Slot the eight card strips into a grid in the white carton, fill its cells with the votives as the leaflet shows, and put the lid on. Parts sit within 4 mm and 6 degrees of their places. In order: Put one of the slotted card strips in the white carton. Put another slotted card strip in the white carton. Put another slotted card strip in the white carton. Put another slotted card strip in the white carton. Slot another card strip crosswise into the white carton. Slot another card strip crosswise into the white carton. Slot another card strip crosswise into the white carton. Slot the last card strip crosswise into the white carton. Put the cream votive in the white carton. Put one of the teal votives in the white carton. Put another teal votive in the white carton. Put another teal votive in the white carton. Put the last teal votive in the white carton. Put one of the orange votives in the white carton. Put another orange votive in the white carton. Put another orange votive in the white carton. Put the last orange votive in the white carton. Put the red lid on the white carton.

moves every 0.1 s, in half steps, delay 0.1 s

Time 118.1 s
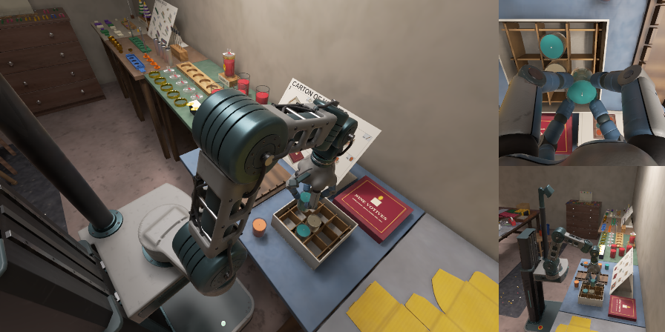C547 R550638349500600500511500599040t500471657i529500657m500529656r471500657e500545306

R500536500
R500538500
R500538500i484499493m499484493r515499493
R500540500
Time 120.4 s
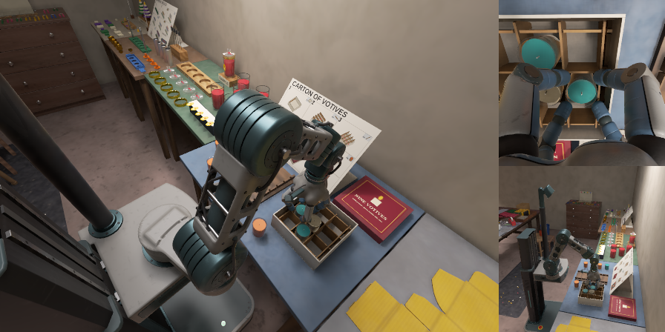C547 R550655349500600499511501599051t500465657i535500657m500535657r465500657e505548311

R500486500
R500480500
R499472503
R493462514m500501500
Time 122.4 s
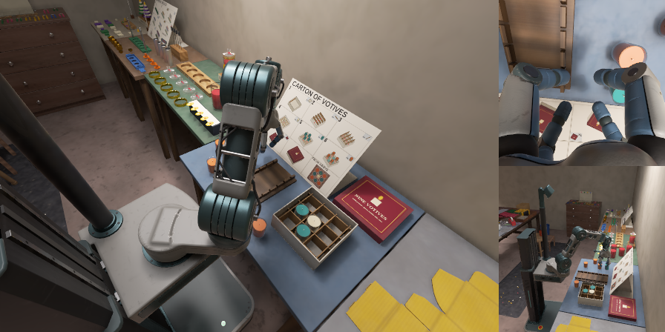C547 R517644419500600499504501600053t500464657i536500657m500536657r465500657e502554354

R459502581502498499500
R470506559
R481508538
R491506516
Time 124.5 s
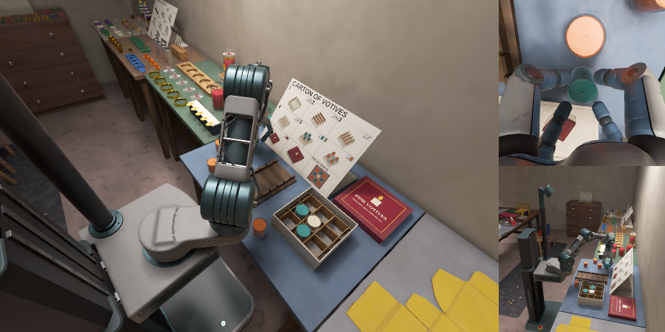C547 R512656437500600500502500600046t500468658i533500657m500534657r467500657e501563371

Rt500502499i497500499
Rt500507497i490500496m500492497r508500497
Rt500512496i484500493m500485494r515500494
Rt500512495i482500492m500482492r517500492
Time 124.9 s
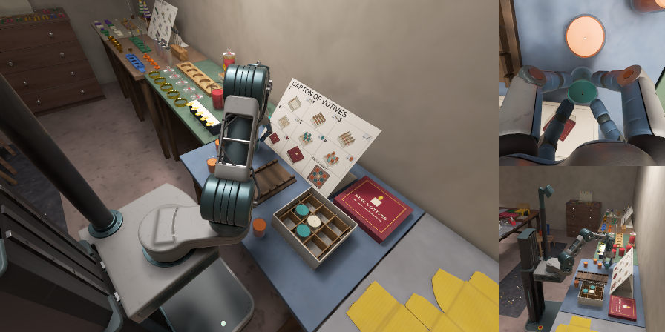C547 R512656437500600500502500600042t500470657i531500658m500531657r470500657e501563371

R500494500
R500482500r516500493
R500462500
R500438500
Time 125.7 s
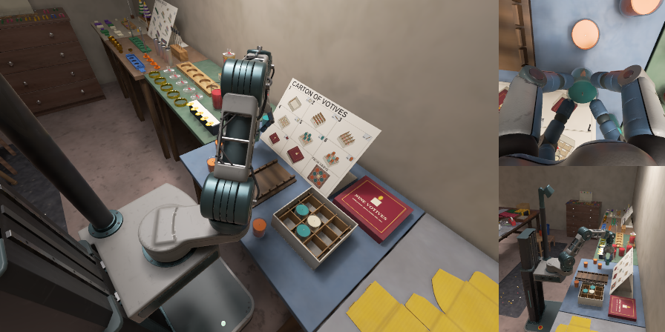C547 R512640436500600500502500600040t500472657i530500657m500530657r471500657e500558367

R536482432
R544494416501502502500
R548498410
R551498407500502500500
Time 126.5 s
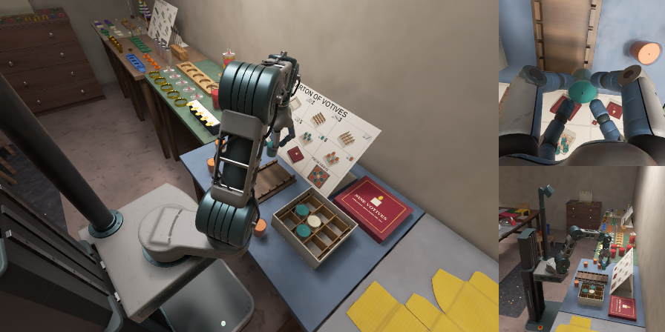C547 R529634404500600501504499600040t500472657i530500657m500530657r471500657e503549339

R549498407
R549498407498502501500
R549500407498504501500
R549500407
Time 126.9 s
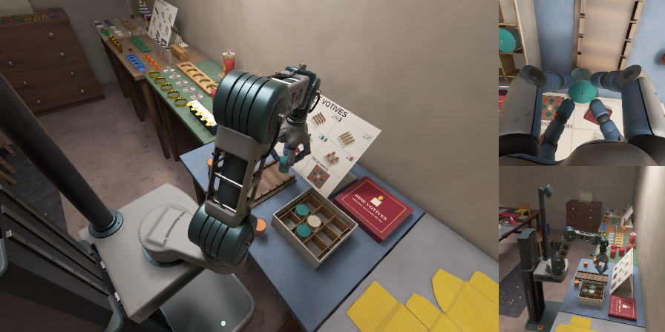C547 R539634384500600501505499600040t500472657i530500657m500530657r471500657e503547325

R549498407499502498500
R551498407499502498500
R549498407500504500500
R549500407
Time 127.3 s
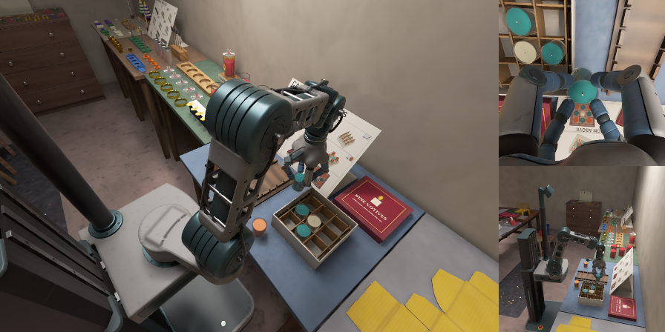C547 R549634364500600501507499600040t500472657i530500657m500530657r471500657e502546314

R549500407
R549500407497502499500
R549502412497504499500
R544506420
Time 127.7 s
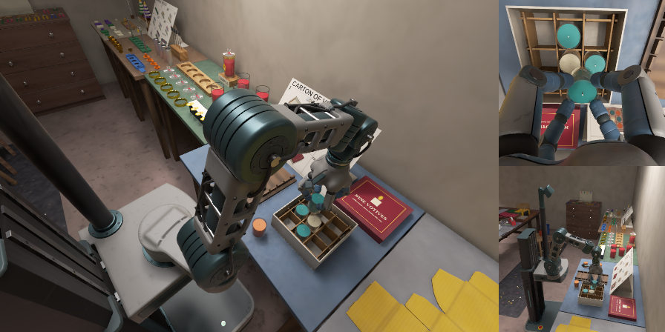C547 R559634343500600501509500600040t500472657i530500657m500530657r471500657e503545306

R534510435
R522510457e510508481
R511506479e506506489
R503502492
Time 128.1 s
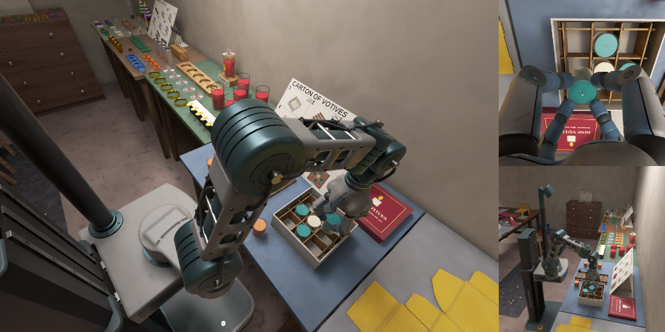C547 R566636330499600500510500600040t500472657i530500657m500530657r471500657e505547301

hold
hold
hold
R499510498500502500500
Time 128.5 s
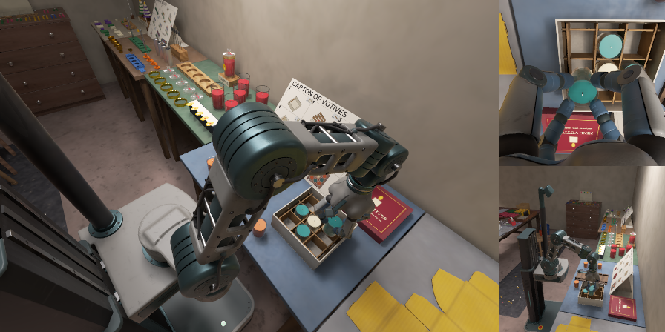C547 R567637329500600500510500600040t500472657i530500657m500530657r471500657e505547301

R499522498
R499532498
R500536500
R500538500
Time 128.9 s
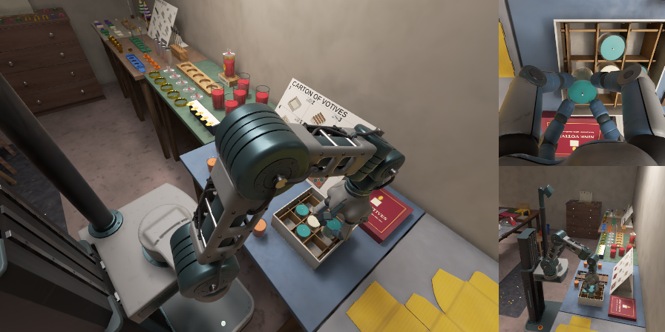C547 R567641328500600500511500599039t500472657i530500657m500530657r471500657e506547301

R500538500
R500540500
R500538500
R500530500
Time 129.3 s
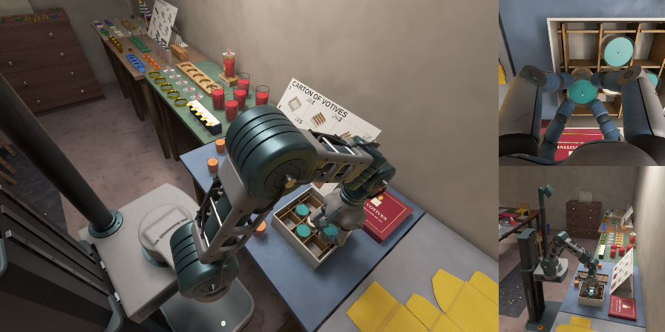C547 R567649328500600500511500599039t500472657i530500657m500530657r471500657e510549303

R500522500
R500510500t500510496
hold
hold
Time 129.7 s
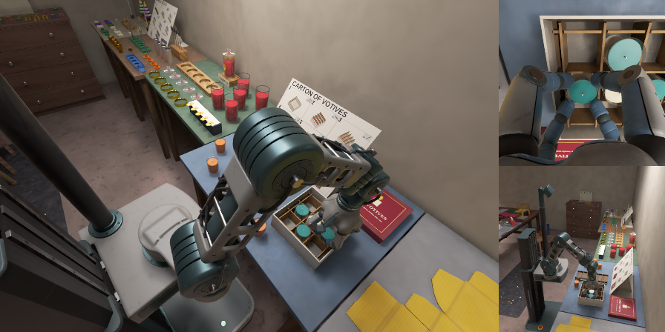C547 R567655328500600500511500599040t500472657i530500657m500530657r471500657e512550304

R497500499t500507497i487500494m500487494r512500495
Rt500503499i495500498m500495498r504500498
R500498500t500499500i501500500m500501500r499500500
Rt500497500i503500500m500503500r497500500
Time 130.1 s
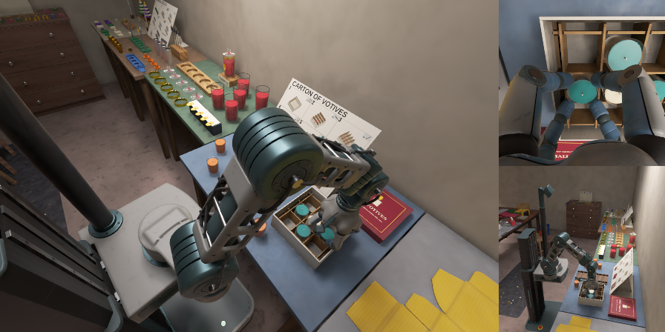C547 R567655328500600500511500599041t500471657i530500657m500531657r470500657e511550303

Rt500496500i504500500m500504500r496500500
hold
Rt500497500
Ri501500500r498500500
Rt500498500i501500500
R500498500m500501501r498500501
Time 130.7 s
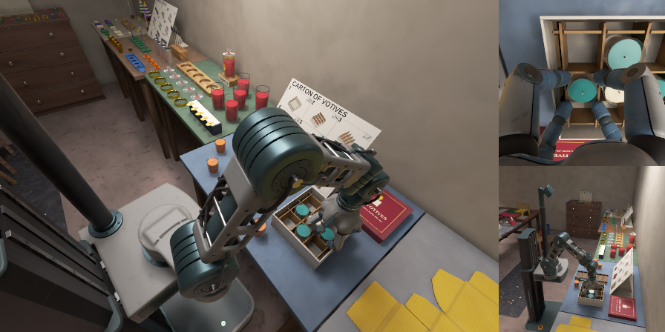C547 R567654328500600500511500599051t500465657i535500657m500535657r466500657e511550303

R500494500
R500490500
R500486500
R500478500
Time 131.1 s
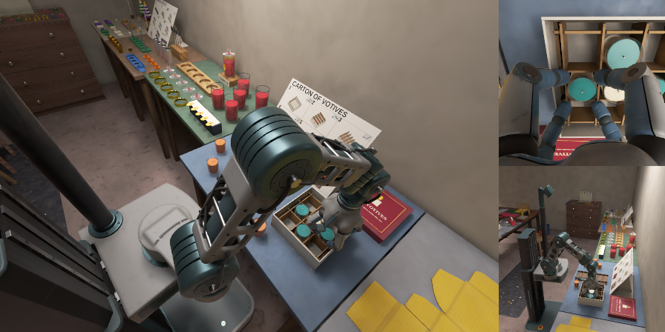C547 R567653328500600500511500599053t500464657i535500657m500536658r464500658e511550303

R499470503
R493462516
R485460534500498500500
R473470562500496500500
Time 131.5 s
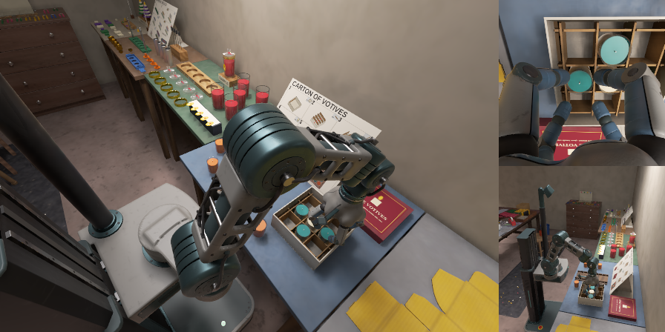C547 R566646330500600500511500599053t500464657i535500657m500536658r464500658e508548303

R465486585500496500500
R457496599500494500500
R457498603500494500500
R455496604500494500500
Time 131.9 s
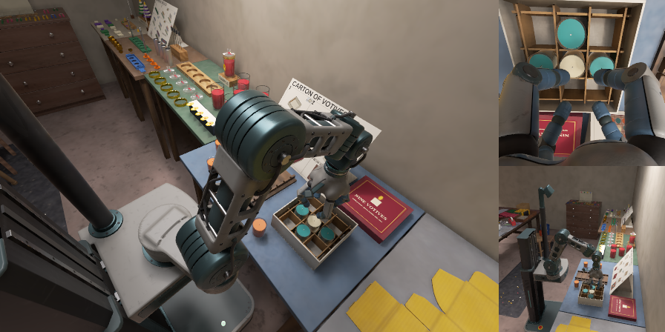C547 R559643348501600500507500600053t500464657i535500657m500536658r464500658e506547309

R456496606501494502500e504508548
R456496606501494502500e505512550
R457498603500494500500
R457498603500494500500
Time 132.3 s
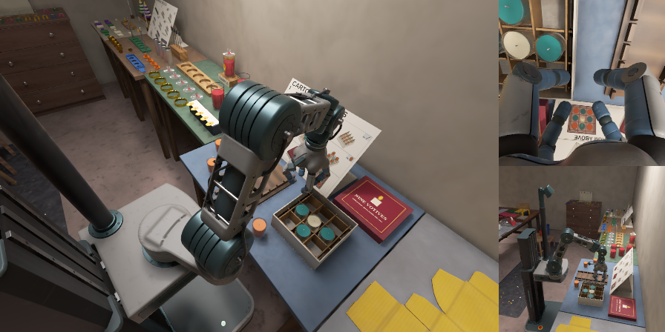C547 R550642371500600500503500600053t500464657i535500657m500536658r464500658e507548319

R455496604502494499500
R455496604502494499500
R455496604501494502500
R457498603501494502500
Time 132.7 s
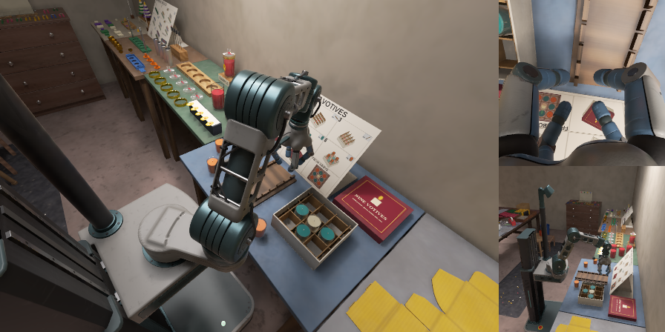C547 R541641393500600499499501600053t500464657i535500657m500536658r464500658e507550333

R457498603502494499500
R455496604502494499500
R455496604502494499500
R457496603502494499500e492530578
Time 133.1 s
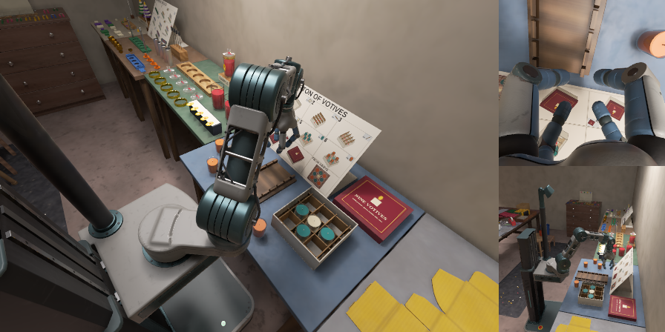C547 R532641415500600500495500600053t500464657i535500657m500536658r464500658e507553349

R457496603502494499500
R457498603
R455498604500496500500
R455498604500494500500
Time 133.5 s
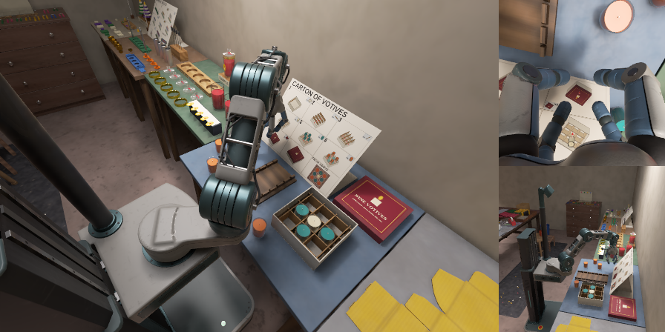C547 R523640438500600500491500600053t500464657i535500657m500536658r464500658e505560367

R457496603502494499500
R459498602502494499500
R463500598
R480504585502498499500
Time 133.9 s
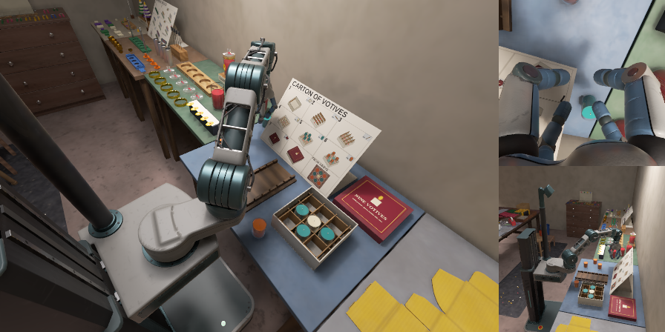C547 R514639460500600499487501599053t500464657i535500657m500536658r464500658e501568387

R497508570502500499500
R521512554502508499500
R538516543502516499500
R551518536504520499500
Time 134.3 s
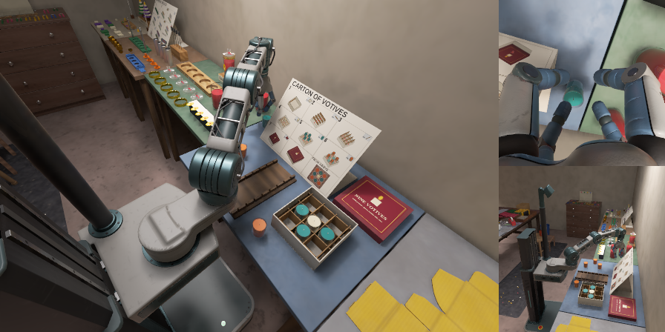C547 R516641473500600499490501600053t500464657i535500657m500536658r464500658e498578403

R554516528504518499500e498544539
R545514521506512498500e498532527
R530514516506506498500e496516512
R517508506504504499500e499500503
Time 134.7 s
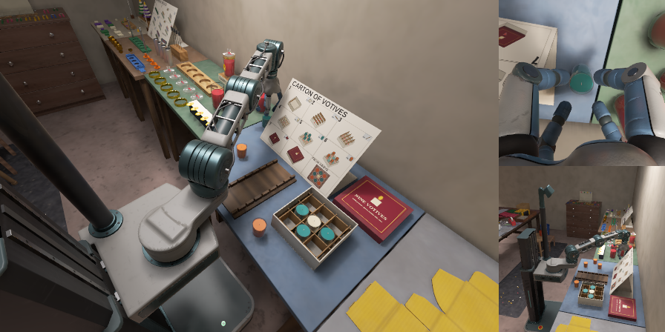C547 R526645479501600502501498600053t500464657i535500657m500536658r464500658e499589411

R507502502e499496498
Re497496499
hold
hold
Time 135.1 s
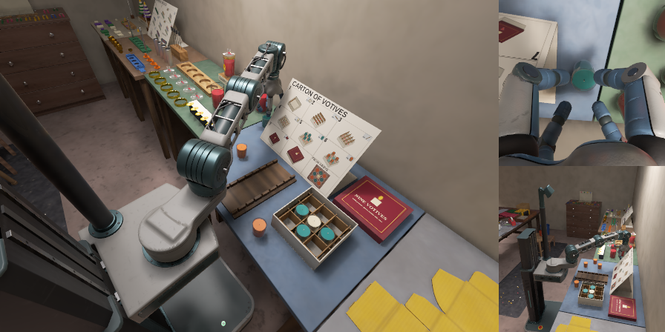C547 R527645479501600503502497600053t500464657i535500657m500536658r464500658e499589411

R499510503500494500500t500495501i505500501m500505500r496500500
R498522505500488500500
R498536505500488500500i504500500r496500500
R498542505498490501500t500499500
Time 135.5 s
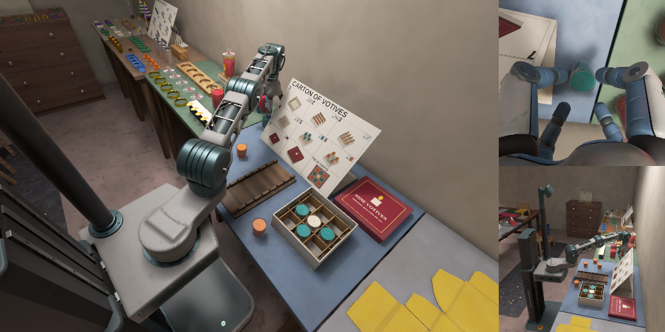C547 R527648480501600503497497600061t500460658i539500658m500540658r461500658e499590412

R499538503498492501500
R499530503
R502516499500500500500
hold
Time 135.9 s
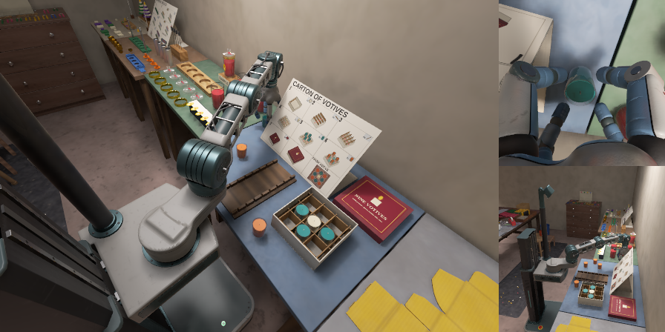C547 R527656480501600502493499600062t500460658i540500657m500541658r459500658e499593413

hold
hold
R502498499t500506500i494500500m500493500r507500500
Rt500513500i488500500m500487500r513500500
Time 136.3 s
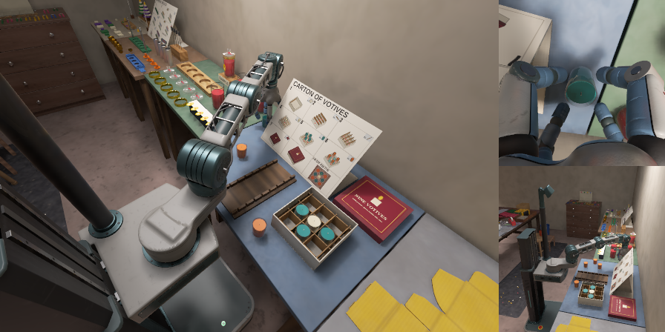C547 R527656480501600502493498600062t500460658i540500657m500541658r460500658e499593413

Ri488500500
Rt500504499i494500499m500493498r507500498
Rt500505497i491500496m500490495r510500495
Rt500510494i484500492m500483492r516500492
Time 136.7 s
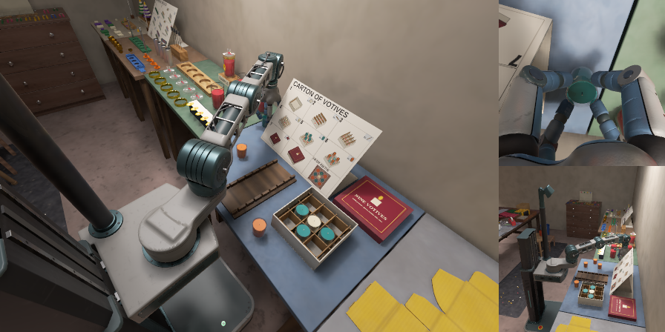C547 R527656480501600502493498600043t500469658i531500658m500531658r470500658e499593413

R500498500r516500493
R500486500
R500470500502500499500t500509497i485500494r515500494
R499446498506500498500
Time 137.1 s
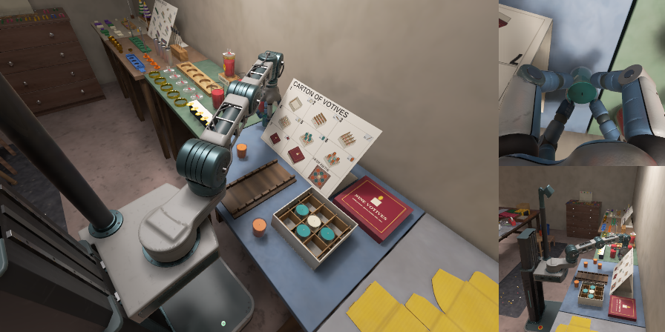C547 R527654481501600502493498600040t500471656i530500656m500530657r471500656e499594413

R499426496507500497500
R493418494507500497500
R484426491
R468450485500502500500e484456481
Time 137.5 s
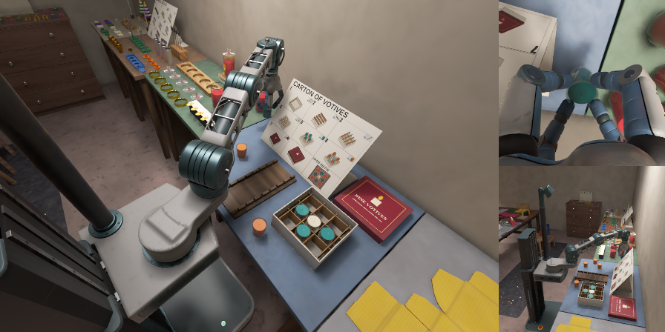C547 R526640480503600507493494600040t500471656i530500656m500530657r471500656e498584409

R454474475496502501500e487462477
R449490469493502503500e492470473
R457496463493502503500e498474468
R482500453494502502500
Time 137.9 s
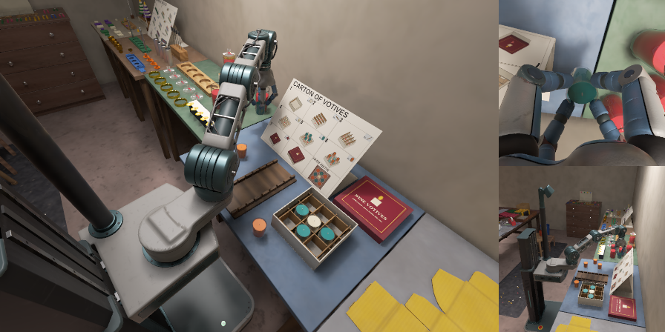C547 R516634475502600504494496600040t500471656i530500656m500530657r471500656e495576404

R511500440
R533498420499504503500
R542498406499504503500
R547496400500504500500
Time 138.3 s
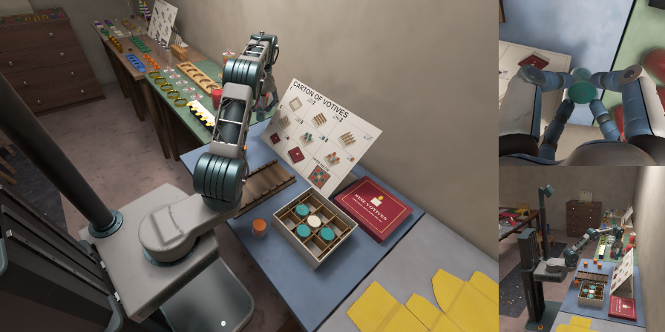C547 R519635461501600502497498600040t500471656i530500656m500530657r471500656e499568392

R548498399500504500500
R547498400499504503500
R547498400499504503500
R547498400498504501500
